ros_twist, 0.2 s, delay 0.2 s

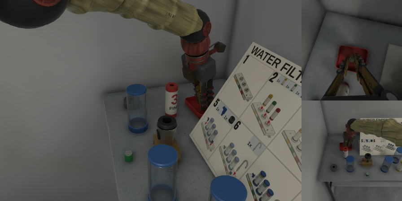R 931 235 39, 33 9 -94, -2 -99 -10, 20. Camera 397 -246 474, 48 70 -53, 82 -57 -1

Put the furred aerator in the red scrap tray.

twist: {linear: {x: 0.000, y: 0.000, z: 0.000}, angular: {x: 0.00, y: 0.00, z: 0.00}}
gripper: {position: 0.034}
